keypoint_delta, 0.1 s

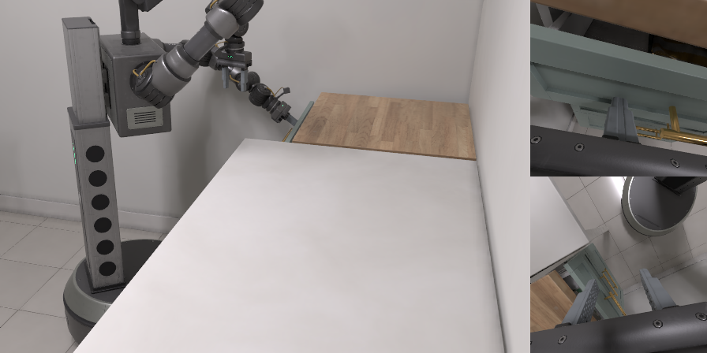R -98 595 2083, 0 100 0, -87 0 49, 60. L 151 866 2447, 79 57 -20, -25 0 -97, 0. Base. Camera 1596, 0 41 91, 100 -1 0

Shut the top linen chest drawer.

R500500500 L508502497501497496503497504 B500500500
